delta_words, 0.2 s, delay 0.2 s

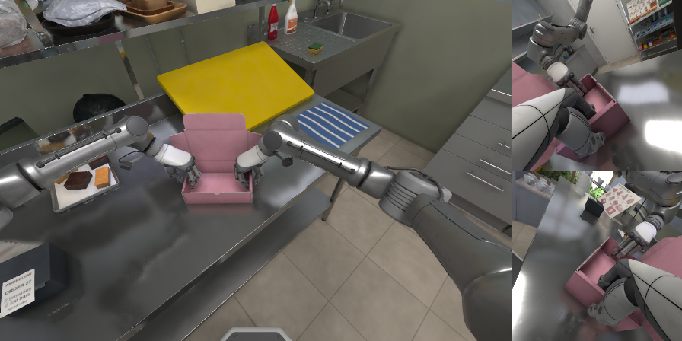R -20 603 471, 2 100 1, -99 2 -12, 4, tips 16 37 134, 25 58 135, 6 56 134, -11 47 60. L -226 593 466, 9 100 0, -99 9 9, 4, tips 17 -40 132, 26 -60 136, 7 -59 134, -11 -46 60. Base. Head 0 49. Camera 1479, 0 75 66, 100 0 0

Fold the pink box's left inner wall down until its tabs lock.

R down 5 ccw 1 tipleft 1 close 4t500512497i500497499m500499500r500499501 L left 1 down 21 away 3 tipnear 1 tipleft 1 close 4t500496499i498508497m500501500r500500501 B500500500 E501500
